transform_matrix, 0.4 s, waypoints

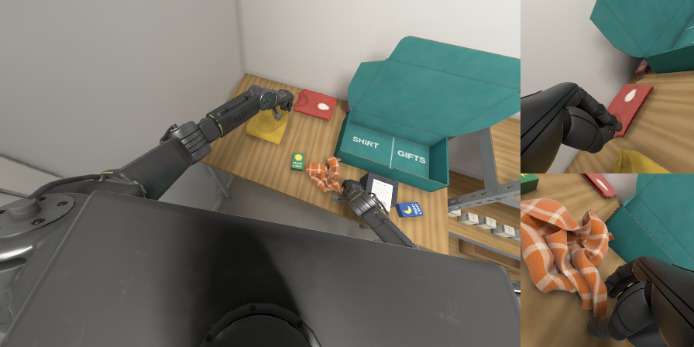R 402 -297 828, 5 -1 -100, 98 -21 5, 39, tips 12 13 105, 18 65 105, 3 65 105, -11 66 102, -24 67 92. L 676 -5 972, 24 -19 -95, -73 61 -31, 0, tips 12 -42 100, 22 -41 105, 4 -44 105, -11 -42 102, -23 -44 92. Base. Camera 112 9 1538, 40 7 -91, 18 -98 0
right matrix: 0.207 0.977 0.048 0.402 0.978 -0.207 -0.009 -0.297 0.001 0.049 -0.999 0.828; gripper: 0.039; thumb: 0.012 0.013 0.105; index: 0.018 0.065 0.105; middle: 0.003 0.065 0.105; ring: -0.011 0.066 0.102; little: -0.024 0.067 0.092
left matrix: -0.635 -0.734 0.240 0.676 -0.772 0.606 -0.190 -0.005 -0.006 -0.306 -0.952 0.972; gripper: 0.000; thumb: 0.012 -0.042 0.100; index: 0.022 -0.041 0.105; middle: 0.004 -0.044 0.105; ring: -0.011 -0.042 0.102; little: -0.023 -0.044 0.092
base: 0.000 0.000 0.000

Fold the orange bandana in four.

right matrix: 0.211 0.977 0.038 0.402 0.978 -0.211 -0.009 -0.297 0.000 0.039 -0.999 0.813; index: 0.018 0.066 0.105
left matrix: -0.635 -0.734 0.240 0.676 -0.772 0.606 -0.192 -0.005 -0.005 -0.307 -0.952 0.972; thumb: 0.010 -0.041 0.101; index: 0.022 -0.041 0.106; middle: 0.003 -0.043 0.105
